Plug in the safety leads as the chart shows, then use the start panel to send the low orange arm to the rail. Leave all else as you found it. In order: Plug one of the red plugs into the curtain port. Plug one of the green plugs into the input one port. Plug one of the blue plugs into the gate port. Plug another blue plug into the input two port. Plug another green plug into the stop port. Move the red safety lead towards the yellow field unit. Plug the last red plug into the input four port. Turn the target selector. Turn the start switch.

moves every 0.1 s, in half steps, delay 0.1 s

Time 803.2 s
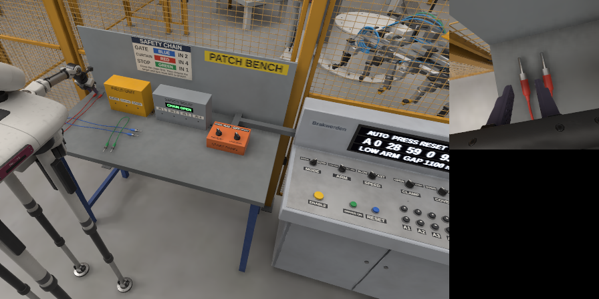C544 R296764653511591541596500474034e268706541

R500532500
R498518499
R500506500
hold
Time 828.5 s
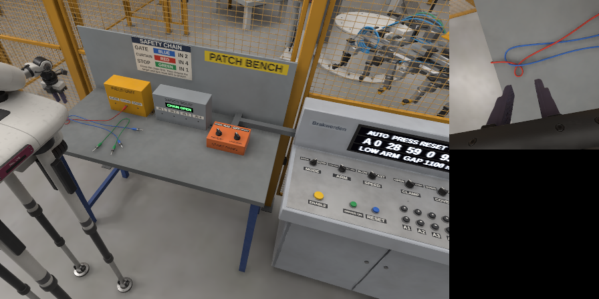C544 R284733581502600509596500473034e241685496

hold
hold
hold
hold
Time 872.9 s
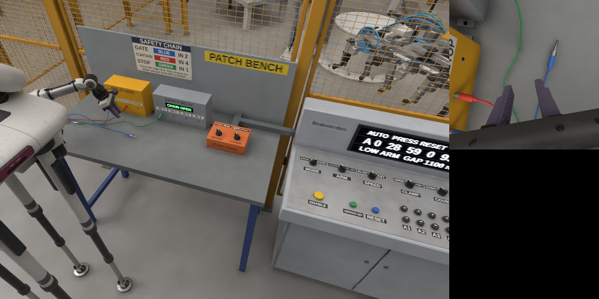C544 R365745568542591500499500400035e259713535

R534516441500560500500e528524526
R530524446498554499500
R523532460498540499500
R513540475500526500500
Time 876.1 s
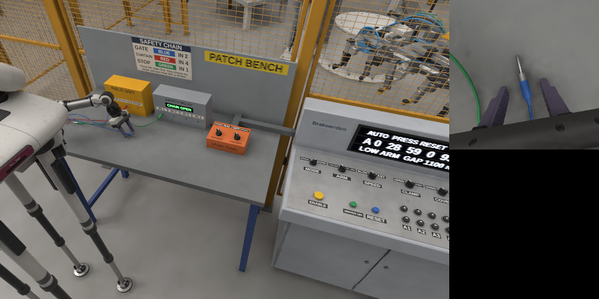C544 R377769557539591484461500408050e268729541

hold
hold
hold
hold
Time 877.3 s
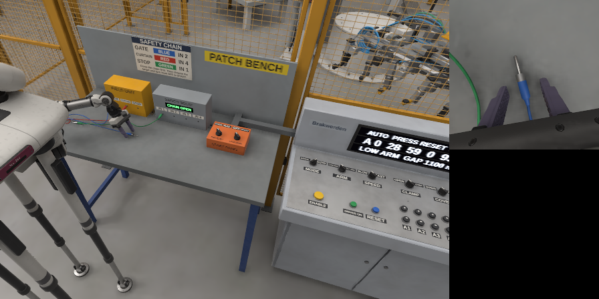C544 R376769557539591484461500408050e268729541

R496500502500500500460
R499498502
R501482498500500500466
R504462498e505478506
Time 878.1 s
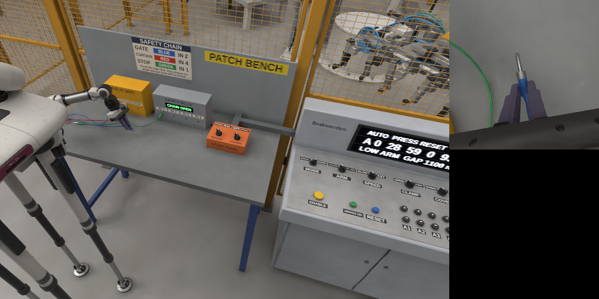C544 R378754557540591486467500406013e269719543

R556450507500452500500e533446523
R560474508500446500500e534446521
R561492506498442499500
R561496506500442500500
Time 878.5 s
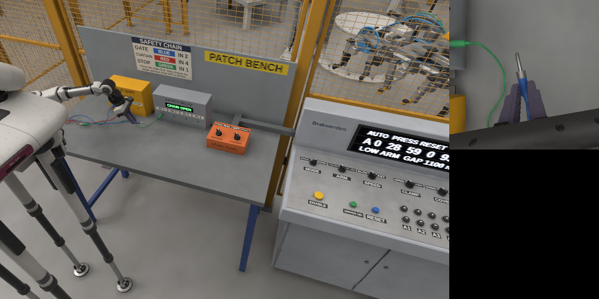C544 R390747558541591501502500400013e277708548

R561498506500442500500
R559500506500444500500
R559500506501444498500e569452520
R559500506500442500500e577448519
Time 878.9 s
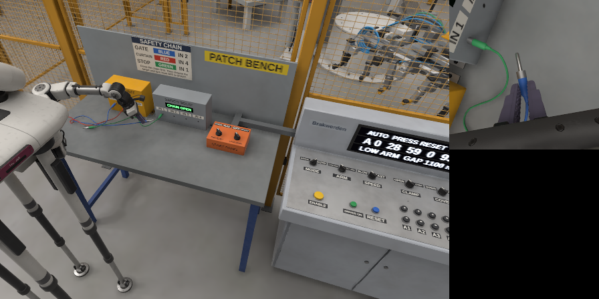C544 R402747560538591516541499409013e290700553

R559498506500442500500
R557500505500442500500
R557500505500442500500
R557500505500442500500e598470506
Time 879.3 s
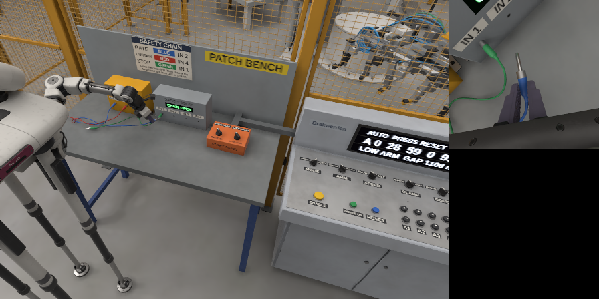C544 R414747561528591530574499433013e308692556

R558502508500444500500e601474501
R555508511500446500500e599484498
R551524521500454500500
R543536529500464500500
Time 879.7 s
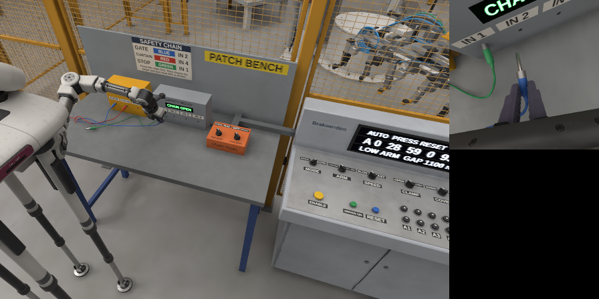C544 R425749563515592537593500464013e327689556

R528538534500480500500
R515532527
R504520515
hold
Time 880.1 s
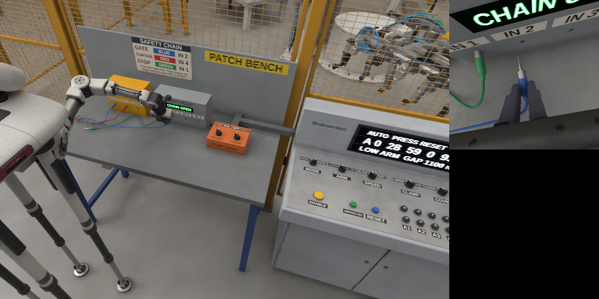C544 R429755569511592538596500472013e333693556

R500500500
hold
hold
hold
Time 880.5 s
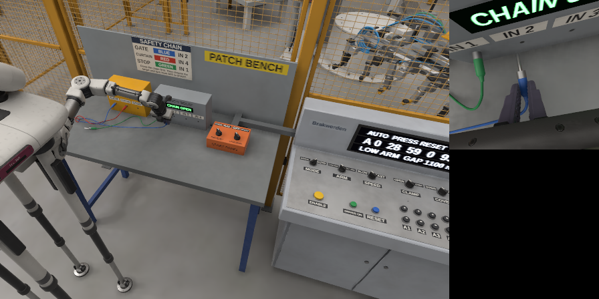C544 R429755569511592539596500472013e333693556

hold
hold
hold
hold
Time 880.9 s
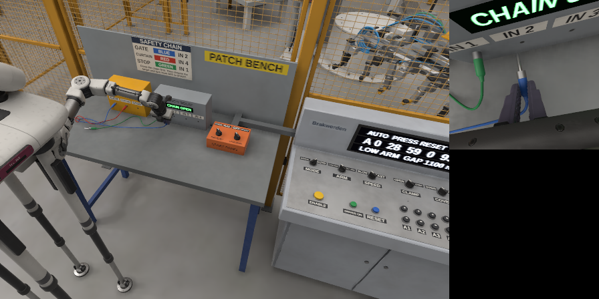C544 R429755569511592539596500472013e333693556

hold
hold
hold
hold
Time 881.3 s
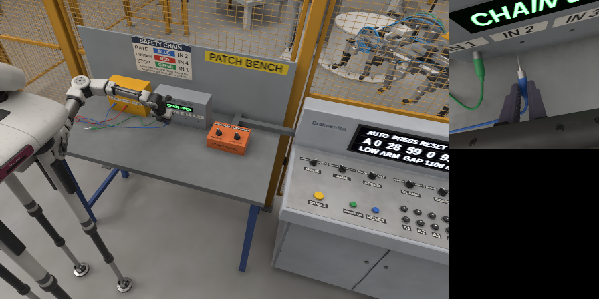C544 R429755569511592539596500472013e333693556

hold
hold
hold
hold
hold
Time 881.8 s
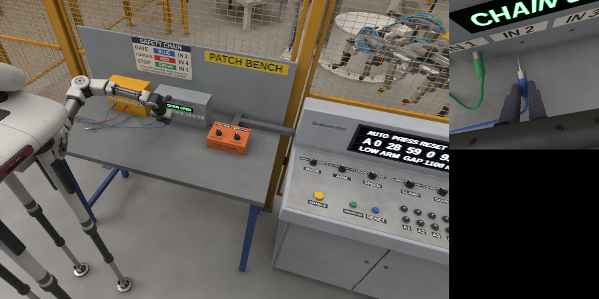C544 R429755569511592539596500472013e333693556

R512500504
R523500509503498499500
R523500516
R514500519e514498497
R508500520e506498499
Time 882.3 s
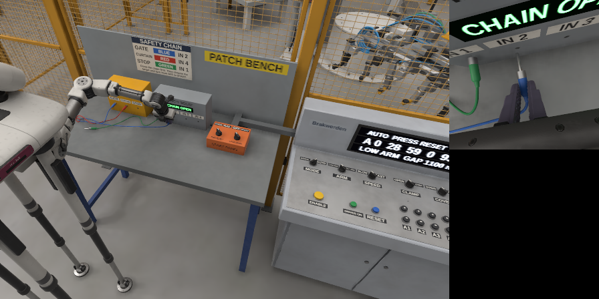C544 R433755571511591540596500473013e337694556

R506500519e506498499
R505500521
R506500519
R505500521
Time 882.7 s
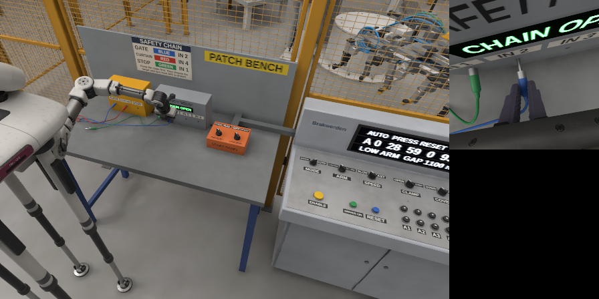C544 R434755574511591539596500473013e338694556

R506500523
R506500523
R507500529
R507502532
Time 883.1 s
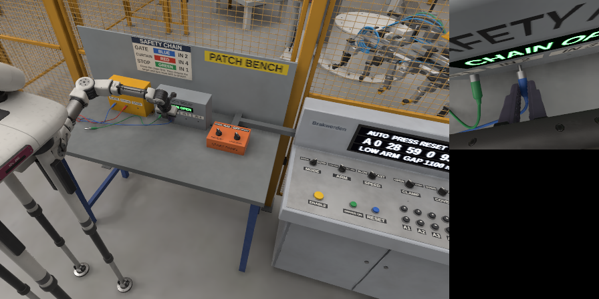C544 R435755577511592538596500473013e338695556

R507500529
R505500521
hold
R503500514
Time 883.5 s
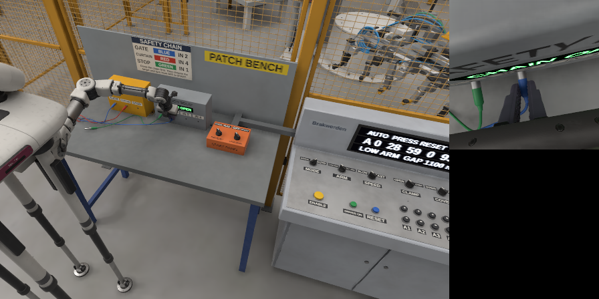C544 R435755579510592537596500473013e339696556

R500500507
R499500504
R499500502
hold
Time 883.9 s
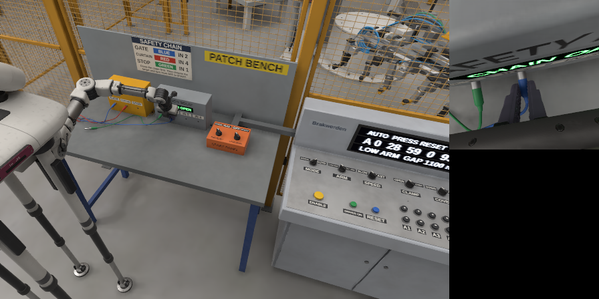C544 R435755579511591539596500472013e338696556

hold
R499500502502498501522
hold
hold
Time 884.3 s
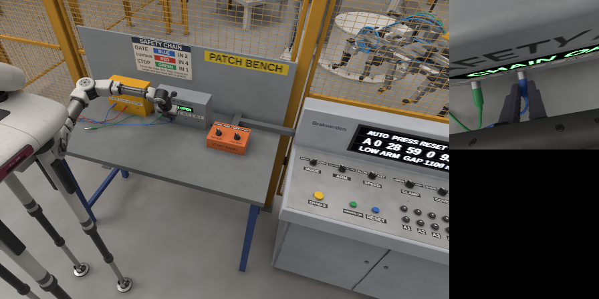C544 R435755579511591540596500473013e338695556

hold
hold
hold
hold
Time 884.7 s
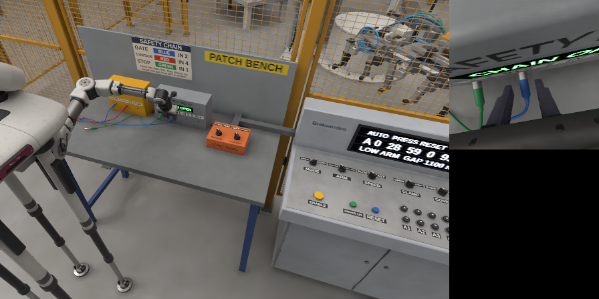C544 R435755579511591540596500473035e338695556

hold
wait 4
R497482493e495484497
R491460484e489472495
R470438472497500501500e470460494
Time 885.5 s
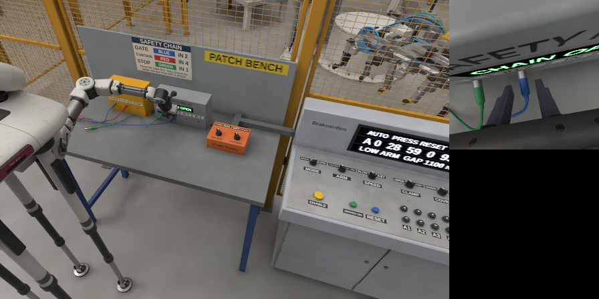C544 R434752577511591540596500473035e338693556

R443432463494500501500
R405450461489500502500
R376472461486500503500e385480498
R361486463485500504500e372488492
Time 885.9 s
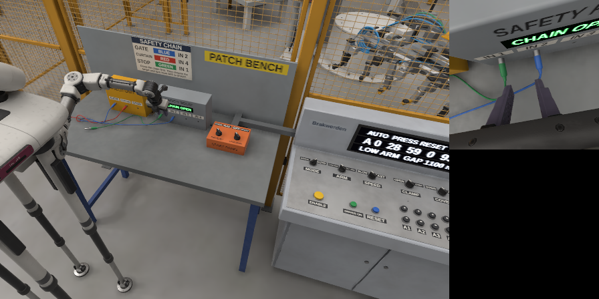C544 R418741570510593534596499473035e321686555

R358488463485500504500e369492483
R358490463484500506500e369500475
R358490463484500506500e368504465
R359490461484500506500e370510457
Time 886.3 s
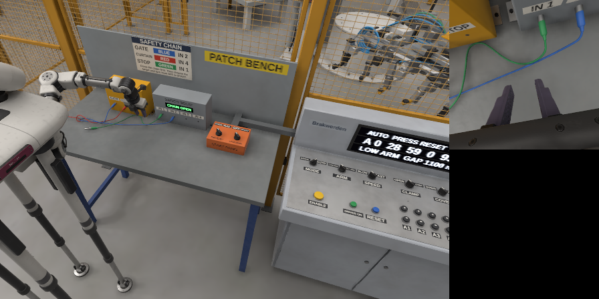C544 R389739562508596525596499472035e294686550

R358490463484500506500e372516446
R358490463484500506500e374520436
R358490463484500506500e378526426
R361488463485500504500e382530417
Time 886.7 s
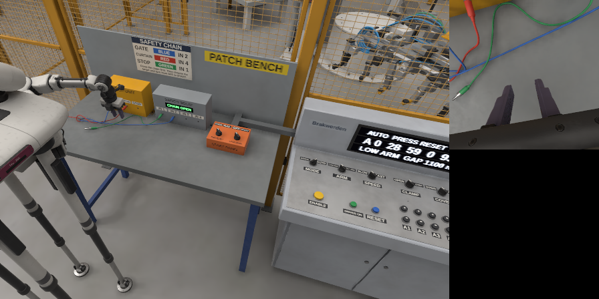C544 R361737555505599515596500472035e268690538

R361488463485500504500e391534408
R362488464484500506500e401532400
R368490465484500506500e412506384
R389492470488500504500e434494391
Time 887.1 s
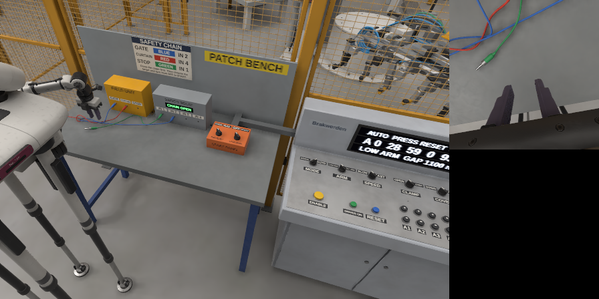C544 R334734548502600506596499472035e248695517

R415492475491500503500e454484408
R447496485493500503500e477480438
R471498492e490478462
R483500496e498486479
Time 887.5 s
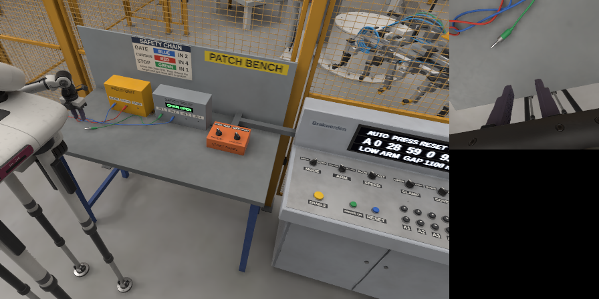C544 R321733544501600501596499472035e241691503

R486500495497500501500
R485500497
R487498498
R491498499
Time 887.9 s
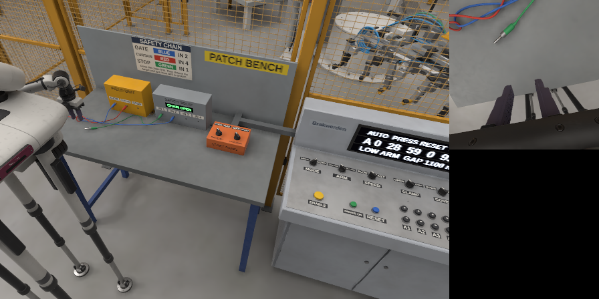C544 R318733544501600500596499472035e240692500

hold
R500500500499500502500
hold
hold
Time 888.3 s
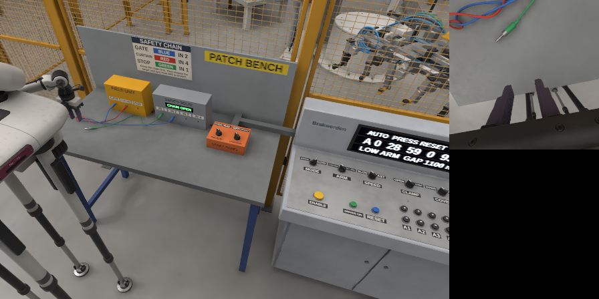C544 R318733544500600500596500472035e240691500

R501504506502488501500
R502508511505474503500
R504512519507458505500
R505516525507446507500
